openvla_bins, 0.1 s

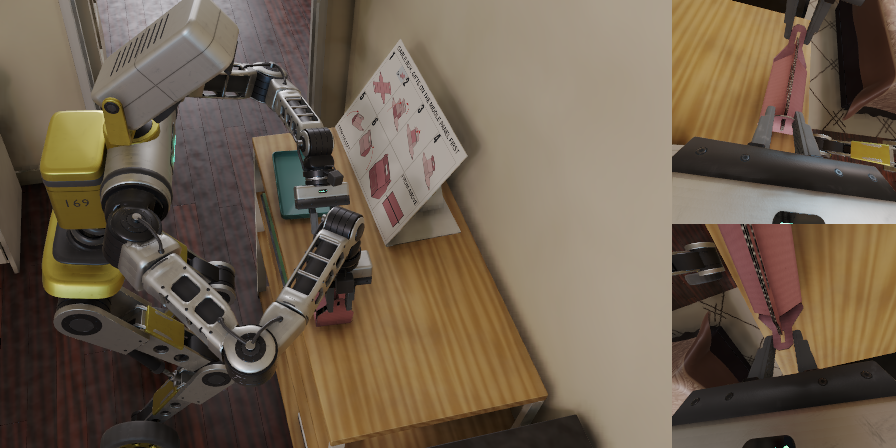R 6 159 1449, -4 75 66, 98 -9 16, 26. L -22 36 1548, 9 99 9, -98 10 -17, 26. Base. Camera 1316, 6 -65 -76

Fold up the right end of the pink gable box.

127 125 130 127 128 128 54 128 128 128 128 128 128 54 128 128 128
